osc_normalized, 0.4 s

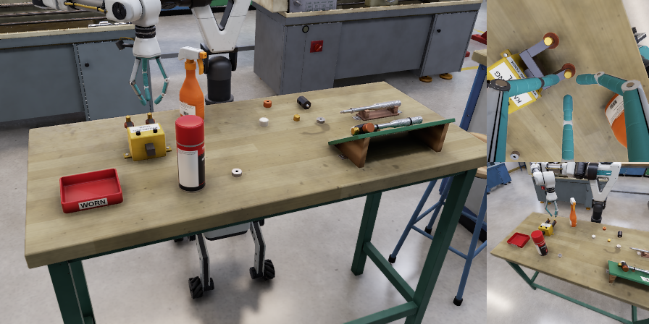R 348 -338 1108, 3 -3 -100, -54 84 -4, 30, tips 0 -22 200, 18 10 199, -18 11 199. Base. Camera 1678 -504 1714, -79 29 -54, 33 94 3

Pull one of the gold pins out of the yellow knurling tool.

[-0.007, -0.003, -0.027, 0.021, 0.022, -0.011, 0.66, 0.000, 0.000, 0.000, 0.000, 0.000, 0.000, 0.000, 0.000, 0.000, 0.000, 0.000, 0.000]
